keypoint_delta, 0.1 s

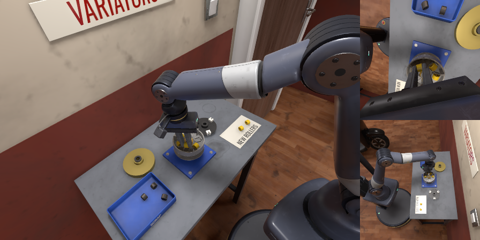R -12 507 397, 16 99 -4, -96 17 23, 14. Camera 631, -4 71 70, 100 6 0

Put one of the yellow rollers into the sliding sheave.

R499511500487502503512497497
